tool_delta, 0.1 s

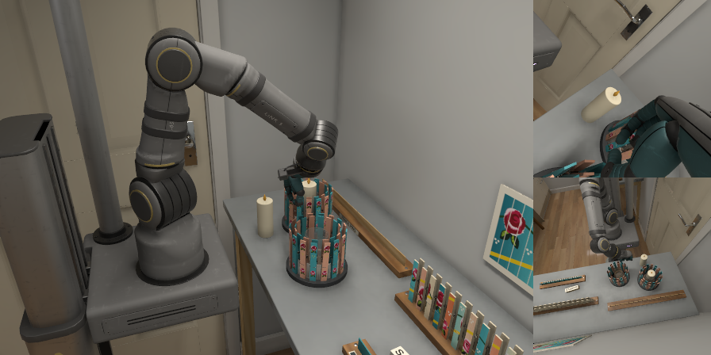R 52 478 872, 0 100 0, -33 0 94, 4, tips 15 24 91, 16 45 92, 6 36 63. Base. Camera 634, -1 43 90, 100 2 0

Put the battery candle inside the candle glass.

R520580502499500489496t500503500i500498500m499500500 B500500500
